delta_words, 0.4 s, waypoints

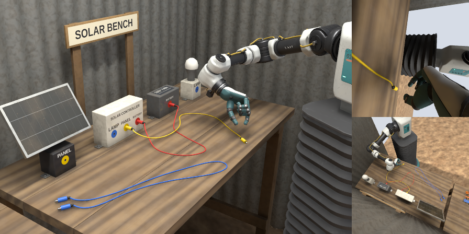R 256 620 1366, 8 66 -75, 99 0 10, 10, tips 15 29 124, 15 65 125, 6 43 74, -10 40 66, -21 39 59. Base. Camera 1539, 1 40 91, 100 -2 0

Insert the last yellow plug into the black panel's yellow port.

R right 10 down 59 near 25 tipaway 0t500500500i500500500m500500500r500500500l500500500 B500500500
